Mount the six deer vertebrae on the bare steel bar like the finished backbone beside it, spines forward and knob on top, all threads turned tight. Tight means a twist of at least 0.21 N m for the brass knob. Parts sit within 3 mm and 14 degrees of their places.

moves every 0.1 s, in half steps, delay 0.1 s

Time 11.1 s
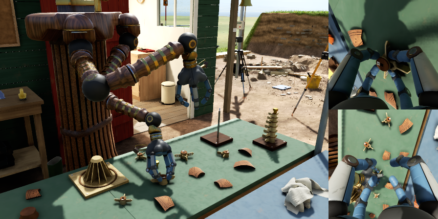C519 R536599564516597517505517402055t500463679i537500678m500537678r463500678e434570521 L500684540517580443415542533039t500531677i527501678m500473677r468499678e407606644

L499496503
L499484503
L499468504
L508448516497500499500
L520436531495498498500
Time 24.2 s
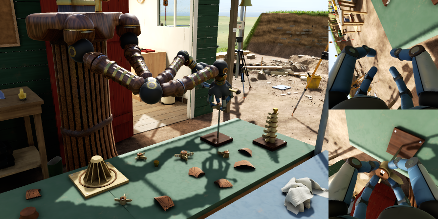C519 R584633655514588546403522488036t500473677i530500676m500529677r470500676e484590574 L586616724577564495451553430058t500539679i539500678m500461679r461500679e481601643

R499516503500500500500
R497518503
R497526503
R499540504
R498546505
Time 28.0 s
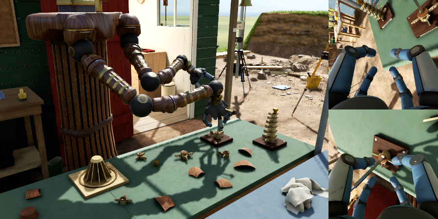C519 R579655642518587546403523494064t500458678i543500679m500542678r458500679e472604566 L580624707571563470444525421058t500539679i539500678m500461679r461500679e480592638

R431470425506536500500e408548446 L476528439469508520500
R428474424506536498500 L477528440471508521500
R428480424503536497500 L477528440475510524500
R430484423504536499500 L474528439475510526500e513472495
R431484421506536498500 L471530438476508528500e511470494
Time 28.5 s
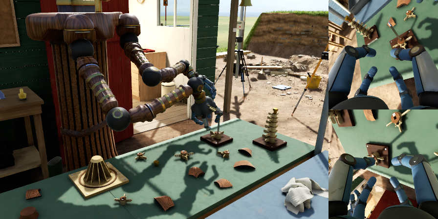C519 R561646621536584540407526527064t500458678i543500679m500542678r458500679e445616551 L574632688556564447436492423058t500539679i539500678m500461679r461500679e483584636

R432484418503534497500 L471530438479508531500e507476495
R434484417503534497500 L470530439484508531500e501484496
R436484417503534497500 L468528439486508533500e508462493
R438486416503534497500 L466530440489508534500e523432494
R439484413501534497500 L466526440491508535500e528414494
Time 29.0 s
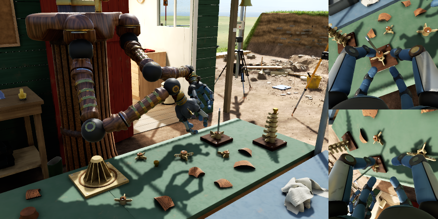C519 R544641598551581529423528557064t500458678i543500679m500542678r458500679e418628548 L564641670533565432438460432058t500539679i539500678m500461679r461500679e484576633

R442484415501534497500 L466526440496508536500e527414499
R442484415501534497500 L465524438498508537500e515438499
R443484412501534496500 L464524436503508537500e494468494
R444482409501534496500 L464524436506506536500e481480490
R443480412501534496500 L466522436508506535500
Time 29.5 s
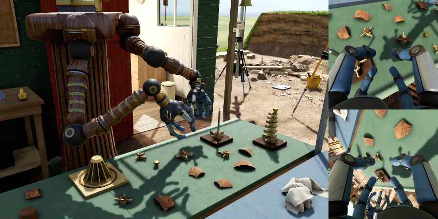C519 R528637573562578512447530579064t500458678i543500679m500542678r458500679e396636554 L554649652505569428451439438058t500539679i539500678m500461679r461500679e488557632

R444480414499534496500 L469522437510506535500
R443480416499534496500 L471522436514504533500
R441478417499536496500 L472520434517504530500
R439478418499536496500 L472518434520504527500
R438476420498536494500 L473518431524502525500
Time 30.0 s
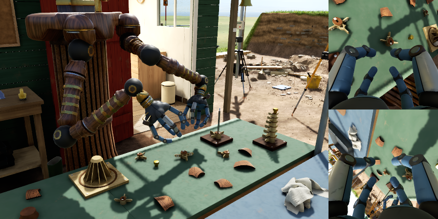C519 R512632548566574491476532592064t500458678i543500679m500542678r458500679e382641561 L544656633479574437469433432058t500539679i539500678m500461679r461500679e481555629

R436476423498538494500 L477520430528500524500e473496490
R434474428498538494500 L477522430529500522500e478502493
R432474433498538494500 L477524430529500517500e481512494
R430476436497538497500 L475530430530500513500e475534494
R430474440497536497500 L477536440529498509500e471544496
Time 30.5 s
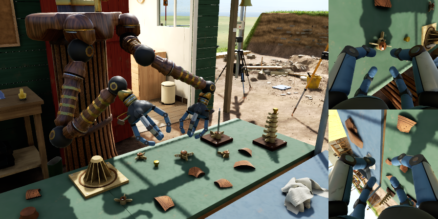C519 R494625527564570468511533594064t500458678i543500679m500542678r458500679e375645570 L537662614460582458482449416058t500539679i539500678m500461679r461500679e474555626

R429474445496536495500 L478542457525498506500e483542500
R428474447496538495500 L483536476516498503500e494532502
R429474449495538498500 L491526493e499518503
R434476453495534498500 L497514503
R440476458495532498500e478490485 L499502503
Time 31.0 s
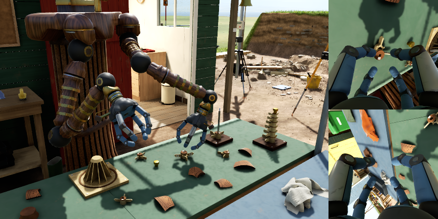C519 R474618510551567446544534583064t500458678i543500679m500542678r458500679e371647575 L532672604456586475485465407058t500539679i539500678m500461679r461500679e470564626

R444478456495530498500e442460451
R445480454497528497500e416434430
R454484461497524499500e426434435
R470488475497516499500e455454457
R486492490500508500500e479474476
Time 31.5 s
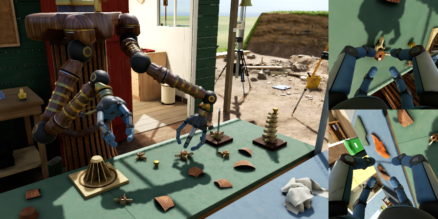C519 R459613497536563431565535567064t500458678i543500679m500542678r458500679e356636564 L532673604456586474485464408058t500539679i539500678m500461679r461500679e469564626

R496494499
R499496503
hold
hold
hold
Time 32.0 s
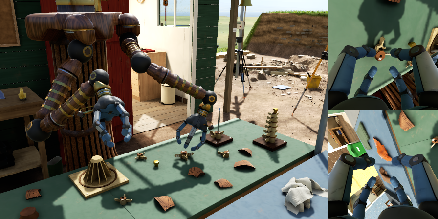C519 R457612495534563430568535565064t500458678i543500679m500542678r458500679e353632561 L532673604456586474485464408058t500539679i539500678m500461679r461500679e470564626

hold
R500498506
hold
hold
hold
L496514499
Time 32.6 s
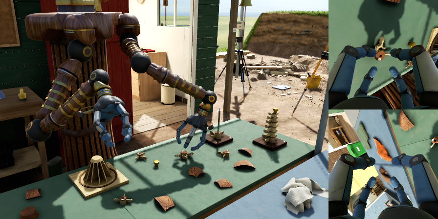C519 R457612495534563430568535565064t500458678i543500679m500542678r458500679e353633561 L532673604456586474485464408058t500539679i539500678m500461679r461500679e470564626

L490528497
L490534497
L491534499499502498500
L491530499
L490524497
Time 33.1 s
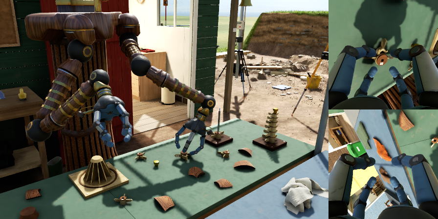C519 R457612495534563430568535565064t500458678i543500679m500542678r458500679e353633561 L530680603456586474484465408058t500539679i539500678m500461679r461500679e469569627

L491516499
L494510502
hold
L499500503
Lt500497500i499500500m501502500r502500500
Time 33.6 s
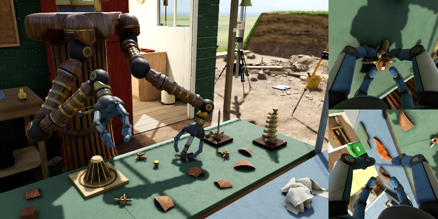C519 R457612495534563430568535565064t500458678i543500679m500542678r458500679e353633561 L529684602457586474484464408057t500538679i538500678m499462678r461500679e469572627

Lt500495500i497500500m501504500r504500500
Lt500495500
Lt500495500i497500501m500504500r504500500
Lt500501500i497500501m500504501r504500501
Li496500500m500504500r504500500
Li495500500m500499500r505500500
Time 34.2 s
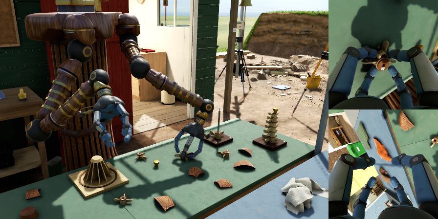C519 R457612495534563430568535565064t500458678i543500679m500542678r458500679e353633561 L529684602457586474484464408049t500535679i534500679m500466679r467500679e469572627

Li495500500r506500500
Li495500500r505500500
Li501500500r502500500
Lt500496498i494500497m500506498r506500497
Lt500492496i489500494m500512495r511500494
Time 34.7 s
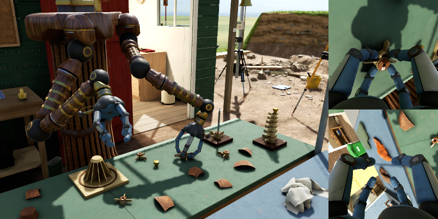C519 R457612495534563430568535565064t500458678i543500679m500542678r458500679e353633561 L529684602457586474484464408051t500536679i531500679m500465679r471500680e469572627

Lt500489496i484500493m500516494r515500493
Lt500492497m500513494r514499493
Li486499494r513499494
Lm500511495r512499494
hold
L499496503
L499486503
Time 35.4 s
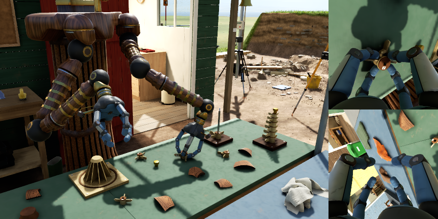C519 R457612495534563430568535565064t500458678i543500679m500542678r458500679e353633561 L529684602457586474484464408040t500530677i529501678m500471677r474501678e468572627

L501470502498502501500e503478497
L504454505497512503500
L508446512496524508500
L520446520495540510500
L532452531494550513500
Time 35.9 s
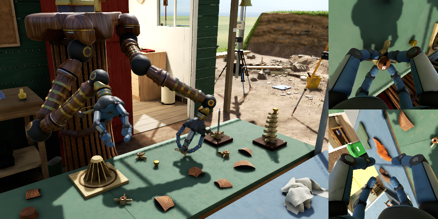C519 R457612495534563430568535565064t500458678i543500679m500542678r458500679e353633561 L529675603452585477477462410040t500530677i529501678m500471677r474501678e471567627

L537458538493554515500
L538460542495554515500e585508536
L538460542497552514500e584492538
L538460540497552514500e582494541
L536460540498554513500e574494541
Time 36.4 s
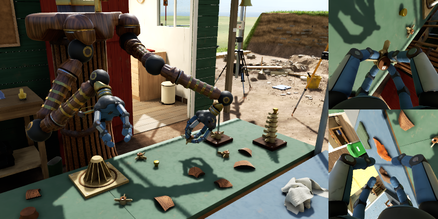C519 R457612495534563430568535565064t500458678i543500679m500542678r458500679e353633561 L539664613436577501442453433040t500530677i529501678m500471677r474501678e490568634

L536460540500556511500e558500539
R499496503 L536458540498556507500e542508528
L533460539500554506500e525512523
L532456537499554504500e515506512
L531454538499556503500e496498495
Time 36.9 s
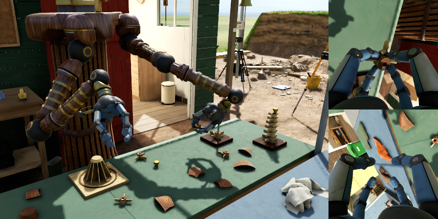C519 R457612495534563430568535565064t500458678i543500679m500542678r458500679e353633561 L550653625439571534421446471040t500530677i529501678m500471677r474501678e502567641

L531454538498556501500e481490483
L532452537498556501500
L532450537496556499500
L535452538493556498500
L538452540492556496500e439476465
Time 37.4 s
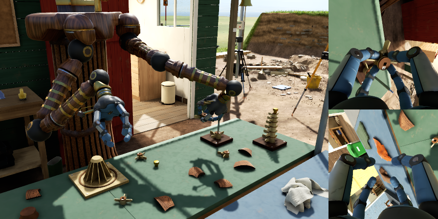C519 R457612495534563430568535565064t500458678i543500679m500542678r458500679e353633561 L561639636466573560419445522040t500530677i529501678m500471677r474501678e490562633

L540454541490556497500e440470468
L543454542491556499500e442480474
L546456545489556498500e445484477
L547464547487554498500e451476481
L547470547487554500500
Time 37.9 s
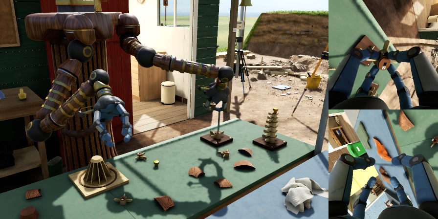C519 R457612495534563430568535565064t500458678i543500679m500542678r458500679e353633561 L574628646496579561439449561040t500530677i529501678m500471677r474501678e476556627

L541486543488548502500i486499493m501510496
L532502535490540501500
L519514523494526500500
L506518511496514499500
L499512504
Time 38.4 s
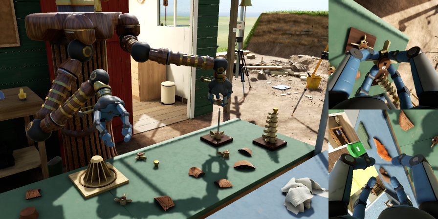C519 R457612495534563430568535565064t500458678i543500679m500542678r458500679e353633561 L584626655516585551470455584040t500530677i529501678m500470677r474501678e470550625

hold
hold
hold
L499504504e503500501
L499508504e507504502
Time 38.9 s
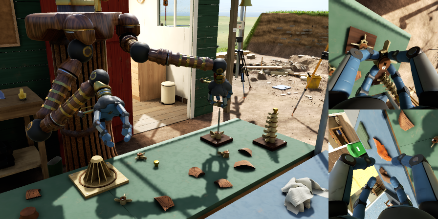C519 R457612495534563430568535565064t500458678i543500679m500542678r458500679e353633561 L585628655517585550472456585040t500530677i529501678m500470677r474501678e469550625

L499510503500498500500e505506502
L499510503
L499514504
L499516504
L499516503
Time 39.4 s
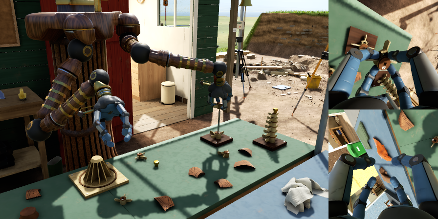C519 R457612495534563430568535565064t500458678i543500679m500542678r458500679e353632561 L585632655517585550471456585040t500530677i529501678m500470677r474501678e470551625

L499520504
L499518504
L499516503
L499520504
L502524506
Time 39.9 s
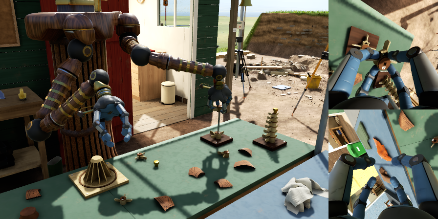C519 R457612495534563430568535565064t500458678i543500679m500542678r458500679e353632561 L584637655517585550471456585040t500530677i529501678m501470677r474501678e471554625

L501532504e508518504
L499546504t500494497i485498492m499510496r511499495e506526504
L501562504e511538507
L501576504e514548510
L501590504e517554513
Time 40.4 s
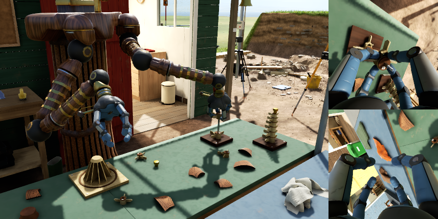C519 R457612495534563430568535565064t500458678i543500679m500542678r458500679e354633561 L585649655517585550471456585040t500530676i529501678m501470677r474501678e472561626

L501594504e516558515
L502576506e514548514
L502550506e512532510
L501530504
L501520504t500496498i488498494m499508497r507500496
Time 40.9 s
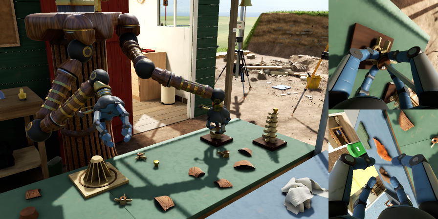C519 R457612495534563430568535565064t500458678i543500679m500542678r458500679e353633561 L585669655517585550471456585040t500530676i529501678m501470677r475500678e475573629

L501508504t500499499i496499498m500503499r503500499
L501502504t500501500i501500500m500499500r499500500
Lt500501500i501500500r499500500
Lt500502500i502500500m500498500r498500500
Lt500503501i502499500m500497501r497500500
Lt500508501i508499500m500492501r492500500
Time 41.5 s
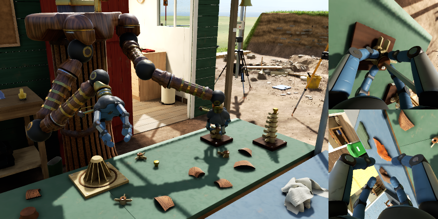C519 R457612495534563430568535565064t500458678i543500679m500542678r458500679e354633561 L585670655517585550471456585042t500531676i531502679m501470677r473501678e475574630

Lt500511502i510498500m499490501r488500501
Lt500511502m499493501
Lt500504501i504499500m499497501r493499501
Lt500499501i501500500
Li499500500
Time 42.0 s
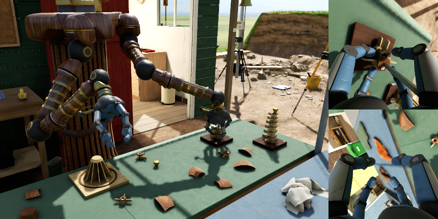C519 R457612495534563430568535565064t500458678i543500679m500542678r458500679e353633561 L585671655517585550471456585064t500543678i541500679m500460678r461500679e475574630

hold
Lt500499500
hold
R499498503t500502500i498500500m500499500r502500500e495492493 L498496501
R497500499499506503500i497500499m500498499r503500499e476456462 L495480493
R496502495499514504500t500505499i492500498m500493498r508500498e469426432 L492464484
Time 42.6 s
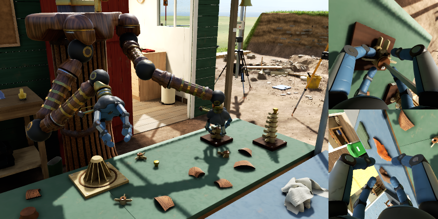C519 R457612495534563430568535565063t500459678i542500679m500542678r458500679e353632560 L585670655517585550471456585061t500540679i540500679m500460679r460500679e475574630

R497502492501518508500t500503500i496500500m500497500r504500500e485412416 L489448474
R499502485502526512500r502500501e513406406 L487428464
R498504482504532516500i499500500r500500501e537408406 L486410460501498496500
R495506480504532516500t500505499i494500498m500494499r506500498e547412417 L483404470500494489500
R483512476504532516500t500499500i501500500m500501500r500499500e533418433 L483404493498492482500
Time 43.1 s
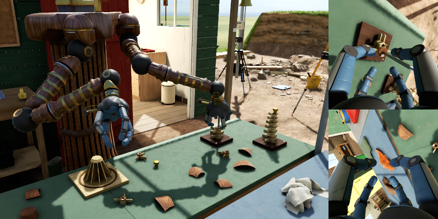C519 R456614491513566426576541550056t500463678i537500678m500538678r463500679e352609539 L582654646518585550470456585061t500540679i540500679m500460679r460500679e470565626

R458522466505532513500t500503499i496500499m500496499r505500499e510414450 L483406523495490474500
R438532458510528509500t500498501i503500502m500502502r497500502e475412466 L486410545493488469500
R424538455511522507500m500501501e451412481 L489420557490488467500
R418542455512516504500t500498501r497500501e438408492 L493432564489488468500t500499500m500501500r502500500
R417544458511514500500e432408501 L499446568487488469500t500496499i495500498m500506498r507500498
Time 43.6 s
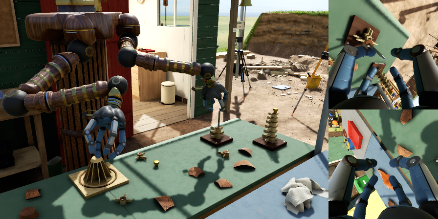C519 R442622481485570430582548531053t500464679i536500679m500537679r464500679e349585527 L579629652534582546453472584061t500540679i540500679m500460679r460500679e452555622

R418544459512510498500e436426512 L503462573485490471500t500496500i496500500m500504500r504500500
R416544460512508498500e435468527 L505476579484490472500t500498499i497500499m500503499r503500499
R421538462510506499500 L504486577482492474500t500500501i501500501m500499501r500500501
R437532472508504497500e459486523 L504494564484494478500t500497501i497500501m500502501r502500501
R450526478508504497500e475432502 L505498556488494483500t500498499i497500499m500503499r504500499
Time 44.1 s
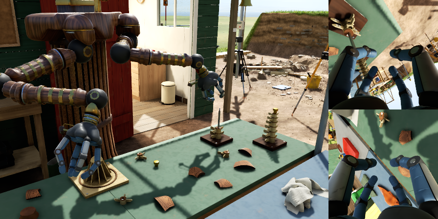C519 R419635469479576439585545527055t500463679i537500679m500537679r463500679e332571532 L581620671551577538441500581054t500537678i537500678m500464678r464500678e444550621

R452524479506504498500e488396491 L505502556488496485500t500499500i500500501m500501500r501500500e511482502
R444526475506504498500e492390494 L507504561484496485500t500499500i499500500m500501500r502500500e527464503
R435530472508504497500e496400499 L505506573479494484500t500495499i494500498m500506498r506500498e528486501
R427534469509504497500e497412503 L503506580477494483500t500499500i499500500m500500501r501500500e525558504
R420540465511504496500e499434504 L504506583472494480500i500500501m500499501r498500501e525610506
